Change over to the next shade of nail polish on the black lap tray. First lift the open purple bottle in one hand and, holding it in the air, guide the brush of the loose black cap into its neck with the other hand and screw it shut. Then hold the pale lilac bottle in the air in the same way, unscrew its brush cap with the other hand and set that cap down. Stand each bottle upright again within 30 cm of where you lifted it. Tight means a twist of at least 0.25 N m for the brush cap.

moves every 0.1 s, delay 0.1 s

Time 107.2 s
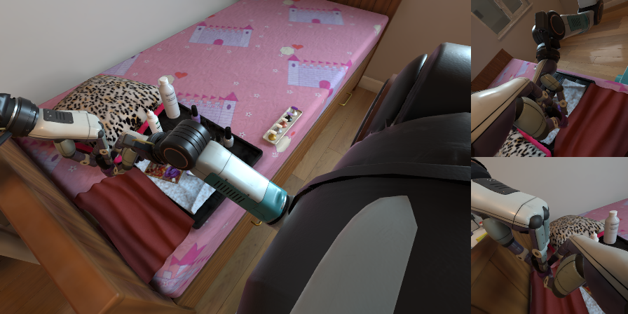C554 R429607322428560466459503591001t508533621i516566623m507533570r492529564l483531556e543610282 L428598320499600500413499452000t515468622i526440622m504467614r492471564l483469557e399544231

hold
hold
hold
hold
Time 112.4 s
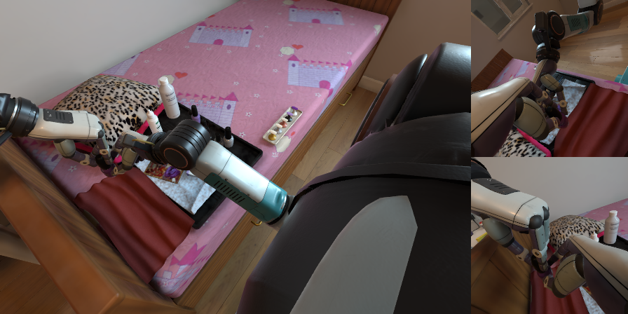C554 R429607322428560465459503591001t508534621i516566623m507533570r492529564l483531556e543610282 L428598320499600500412499452000t515468622i525440622m504467615r492471564l483469557e399544231

hold
hold
hold
hold
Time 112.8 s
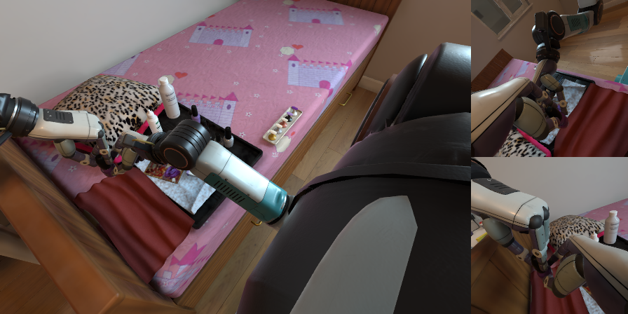C554 R429607322428560465459503591001t508534621i516566623m507533570r492529564l483531556e543610282 L428598320499600500412499452000t515468622i525440622m504467615r492471564l483469557e399544231

hold
hold
hold
hold
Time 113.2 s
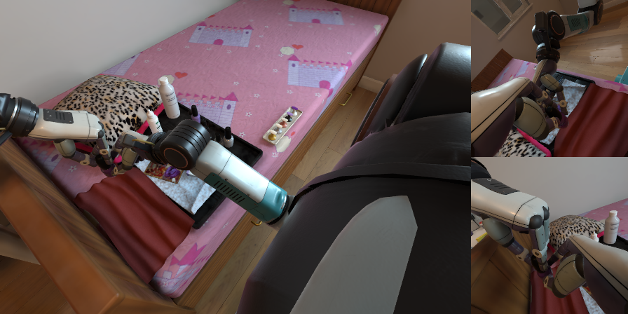C554 R429607322428560465459503591001t508534621i516566623m507533570r492529564l483531556e543610282 L428598320499600500412499452000t515468622i525440622m504467615r492471564l483469557e399544231

hold
hold
hold
hold
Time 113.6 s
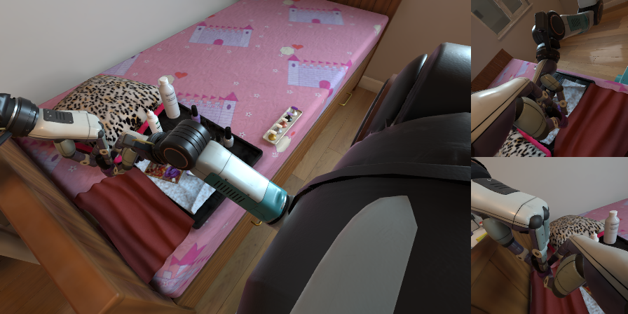C554 R429607322428560465459503591001t508534621i516566623m507533570r492529564l483531556e543610282 L428598320499600500412499452000t515468622i525440622m504467615r492471564l483469557e399544231

hold
hold
hold
hold
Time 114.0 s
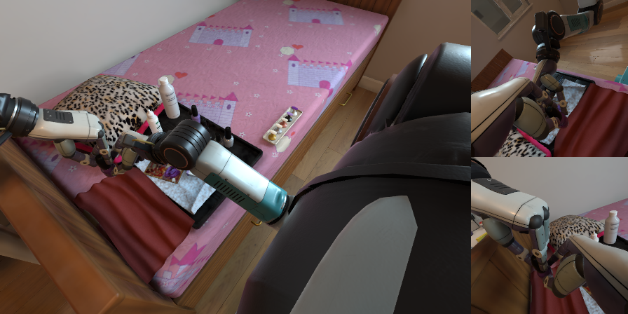C554 R429607322428560465459503591001t508534621i516566623m507533570r492529564l483531556e543610282 L428598320499600500412499452000t515468622i525440622m504467615r492471564l483469557e399544231

hold
hold
hold
hold
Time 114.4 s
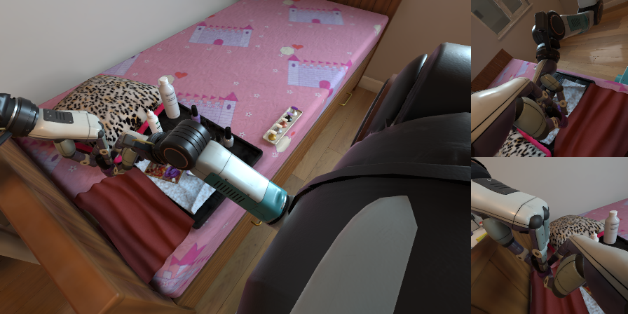C554 R429607322428560465459503591001t508534621i516566623m507533570r492529564l483531556e543610282 L428598320499600500412499452000t515468622i525440622m504467615r492471564l483469557e399544231

L500499500500500500500
hold
hold
hold
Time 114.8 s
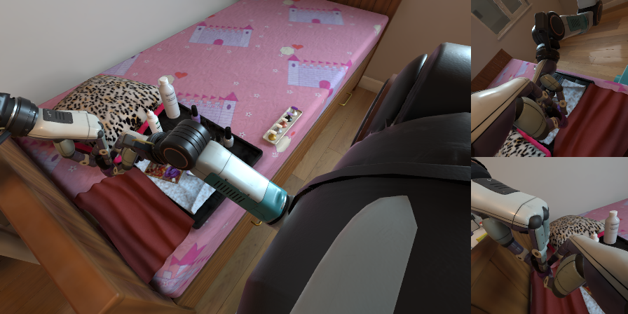C554 R429606322428560465459503591001t508533621i516565623m507533570r492529564l483531556e543610282 L428598320499600499412499452000t515468622i525440622m504467615r492471564l483469557e399544232

Rt511535482i506463484m500500499 Lt503474490i495522492
Rt510531485i505466487 L500500501t501494498i499505499r500500499l501500500
Rt510529487i505469489 L500500502501499500500t500501500i499499500m500499500r499500500l499500500
R499499499t509528488i504471490 Li496497501r499500500l500500501
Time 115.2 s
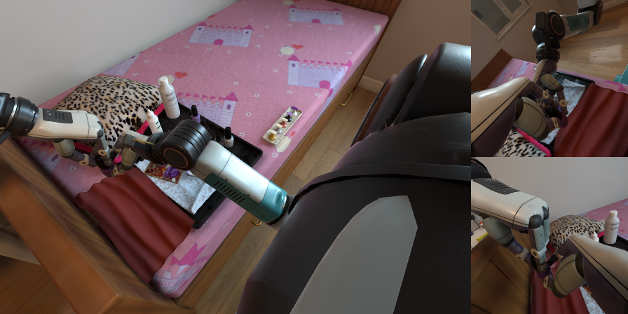C554 R429607321428560465459503591001t509533621i516565623m507533570r492529564l483531556e543610282 L427598320499600499412499452000t516469622i530441622m504467615r492471564l483469557e399544232

Rt509526489i504471491 Lm500498500r500500499l500500501
Ri505472491 Lt499500500i499499500m501498501r501500500l501500500
Rt508525490i504472492 Lt499503499i499497500m501495501
Lt499505499i499494500m502482505r500500503l500500502
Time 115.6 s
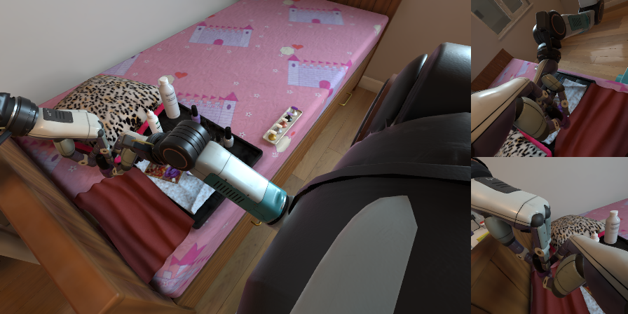C554 R429607321428560465459503591002t510532622i515565623m507533570r492529564l483531556e543610282 L428598320499600500413499451004t516470622i526437623m504466614r492471564l482469557e399544232

Ri504474492 Lt499507499i499489500m501467507r499500503l500500508
Ri504476492 Lt500507500i498491500m501469506r499499509l500501509
Rt508530488i504476492 Lt500504500i499495499m500474503l500499507
Lt500500501i499500500m500490502l500499503
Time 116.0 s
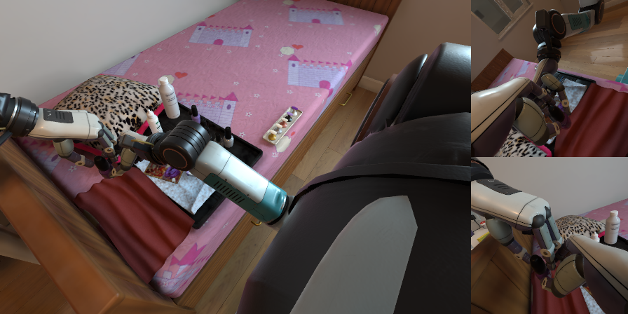C554 R429606321427559465458503591003t510530623i516562622m507533570r492529564l483531556e543610282 L428598321499600500413499451029t515477622i525427623m506438621r492471569l482469562e399544232

Lt500498500i500502500r499499503l500499502
Ri503476492 Li500503500m501496502r499499503l500499502
L501500500m501496502
Lt500499500m501495502r500499503l500499502
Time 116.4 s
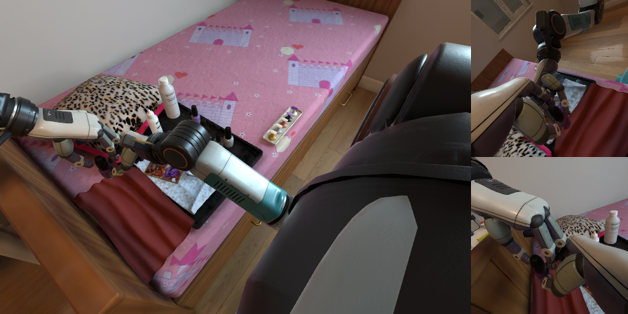C554 R429606321427559465459503591003t511530623i516563622m507533570r492529564l483531556e543610282 L427598320499600500413499451032t515477622i524428623m506431622r491470576l482468567e399544231

Ll500499502
L500499500l500500504
L500496500500499500500m500496501l500500503
L501488500500497500500l500500501
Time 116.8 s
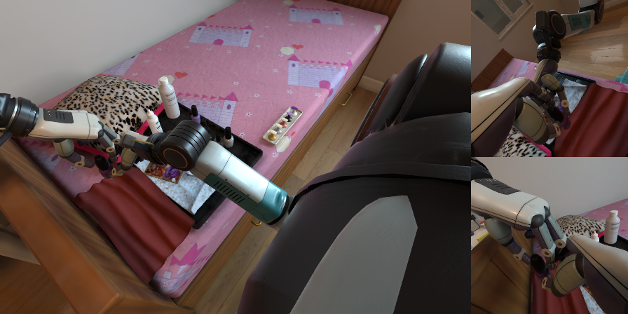C554 R429606321427559465459503591003t511530623i516563622m507533570r492529564l483531556e543610282 L428598320499600500413499451032t515476622i524429623m507429623r491469578l482468569e399544231

L501483500500493500500m499497501l500500501
L500487500500488500500m499500500
L500492500500485500500m500502499
L500495499500483500500m500503499
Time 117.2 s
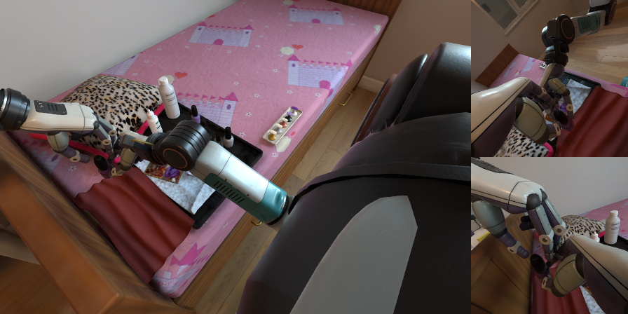C554 R429606321428559465458503591003t511530623i516563622m507533570r492529564l483531556e543610282 L428593321499600500419499442034t515476622i524429623m506426624r491469579l482468570e397542229

L500496499500483500500e493491489
L500496500500483500500e494490490
R501499500 L500495500500483500500e495490492
L501496499500483500500e496491493
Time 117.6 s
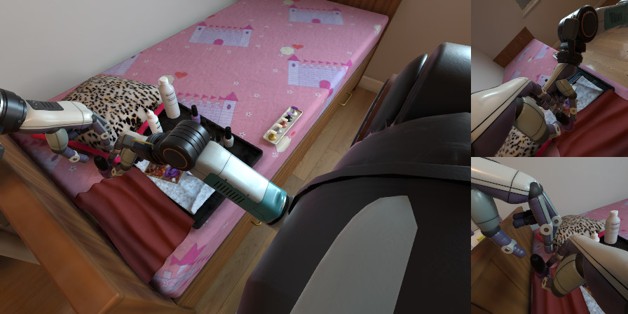C554 R429606321428560465459503591003t511530623i516563622m507533570r492529564l483531556e543610282 L428591321499600500437499423032t515476622i524429623m506428623r491469579l482468571e394538225

L500496500501483500500e496490493
L500496500501484499500e497490495
L500496499500486499500
L501497500500492500500
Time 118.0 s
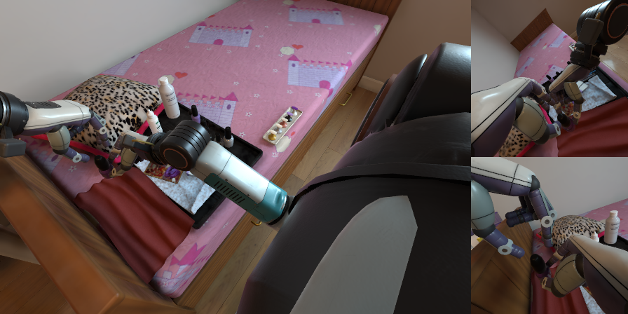C554 R429606321428560465459503591003t511530623i516563622m507533570r492529564l483531556e543610282 L428589321500600500458500409032t515476622i524429623m506429623r491469579l482468571e393534222

hold
hold
L500500499500500500500
hold
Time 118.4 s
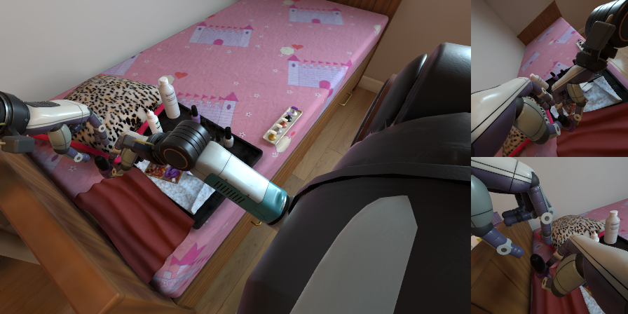C554 R429607321428560465459503591003t511530623i516563622m507533570r492529564l483531556e543610282 L428589321500600500465500406032t515476622i524429623m506429623r491469579l482468571e393533221

hold
hold
hold
L500499500
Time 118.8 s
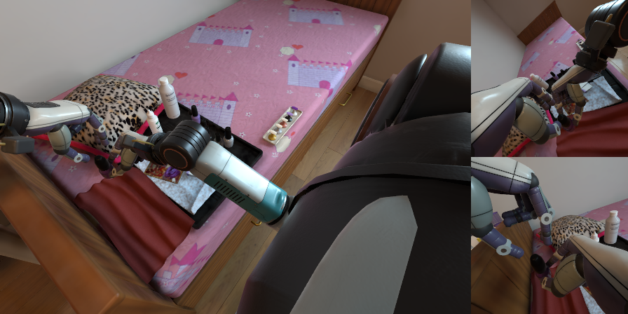C554 R429606321428560465459503591003t511530623i516563622m507533570r492529564l483531556e543610282 L428589320500600500465500406032t515476622i524429623m506429623r491469579l482468571e392533221

hold
hold
hold
hold
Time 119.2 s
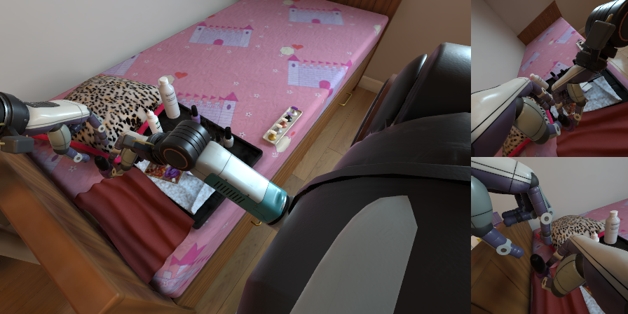C554 R429606321428560465459503591003t511530623i516563622m507533570r492529564l483531556e543610282 L428589321500600500465500406032t515476622i524429623m506429623r491469579l482468571e392533221

hold
hold
hold
hold
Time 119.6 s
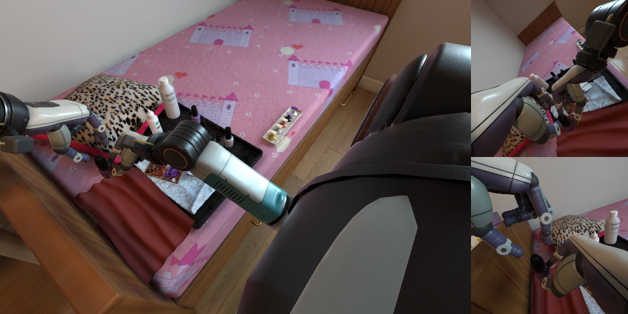C554 R429606321428560465459503591003t511530623i516563622m507533570r492529564l483531556e543610282 L428589321500600500465500406032t515476622i524429623m506429623r491469579l482468571e392533221

hold
hold
hold
hold
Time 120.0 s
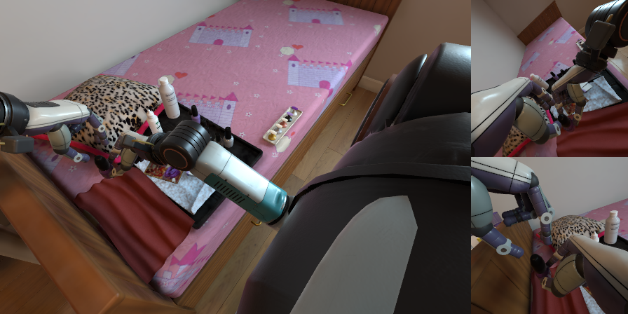C554 R429606321428560465459503591003t511530623i516563622m507533570r492529564l483531556e543610282 L428589321500600500465500406032t515476622i524429623m506429623r491469579l482468571e392533221

hold
hold
hold
hold
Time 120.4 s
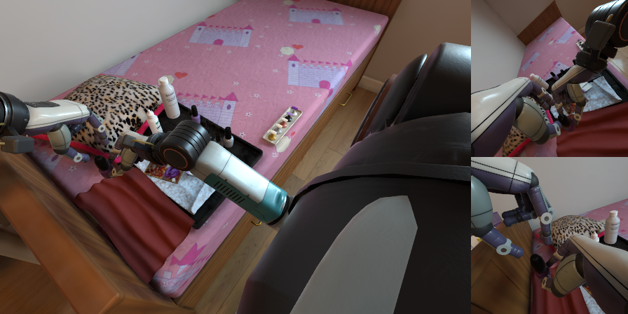C554 R429606321428560465459503591003t511530623i516563622m507533570r492529564l483531556e543610282 L428589321500600500465500406032t515476622i524429623m506429623r491469579l482468571e392533221

hold
hold
hold
hold
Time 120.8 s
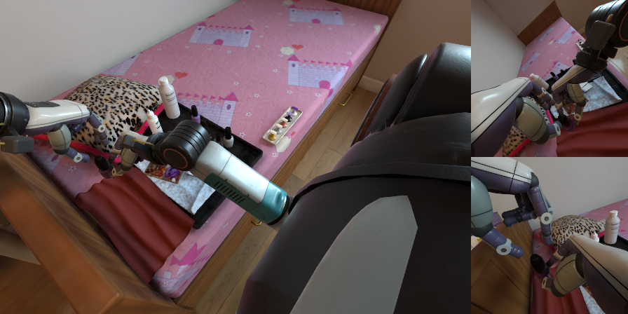C554 R429606321428560465459503591003t511530623i516563622m507533570r492529564l483531556e543610282 L428589321500600500465500406032t515476622i524429623m506429623r491469579l482468571e392533221

hold
hold
hold
hold
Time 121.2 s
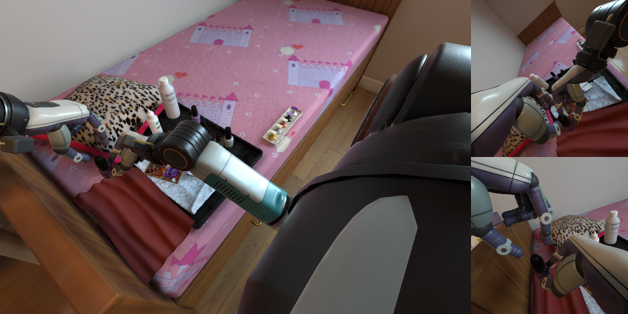C554 R429606321428560465459503591003t511530623i516563622m507533570r492529564l483531556e543610282 L428589321500600500465500406032t515476622i524429623m506429623r491469579l482468571e392533221

hold
hold
hold
hold
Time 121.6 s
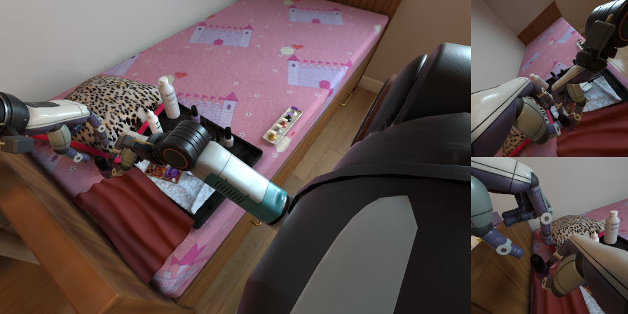C554 R429606321428560465459503591003t511530623i516563622m507533570r492529564l483531556e543610282 L428589321500600500465500406032t515476622i524429623m506429623r491469579l482468571e392533221

hold
hold
hold
hold
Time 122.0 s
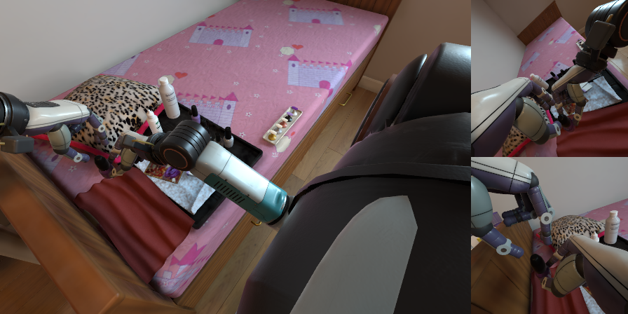C554 R429606321428560465459503591003t511530623i516563622m507533570r492529564l483531556e543610282 L428589321500600500465500406032t515476622i524429623m506429623r491469579l482468571e392533221

hold
hold
hold
hold
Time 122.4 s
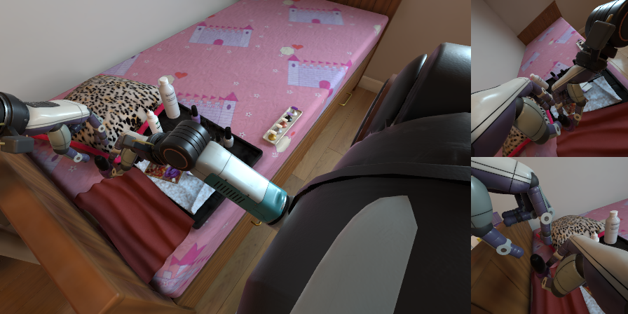C554 R429606321428560465459503591003t511530623i516563622m507533570r492529564l483531556e543610282 L428589321500600500465500406032t515476622i524429623m506429623r491469579l482468571e392533221

hold
hold
L503505495503500507500
L506510491506500513500
